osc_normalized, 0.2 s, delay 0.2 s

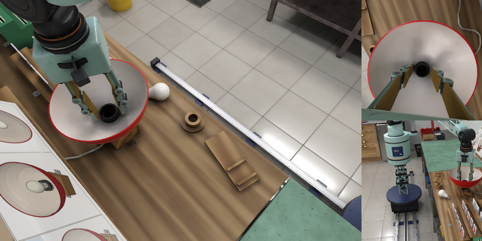R 975 539 130, 0 0 -100, 52 86 0, 62. Camera 558 629 670, 39 -31 -86, -70 -71 -7

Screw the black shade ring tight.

[0.000, 0.000, -0.002, 0.000, 0.000, 0.494, 0.30]
